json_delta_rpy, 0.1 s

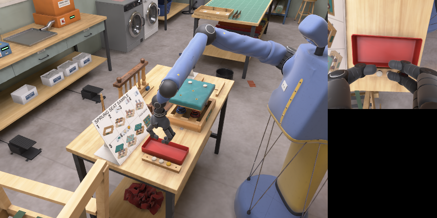R 886 94 976, -2 -1 -100, -86 51 1, 26, tips 0 -25 158, 15 24 160, -15 23 160. Base. Camera 960 1204 1992, -7 -81 -58, -100 8 0

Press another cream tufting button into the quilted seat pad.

{"arm": {"position": {"x": 12.8, "y": 15.6, "z": -10.5}}}
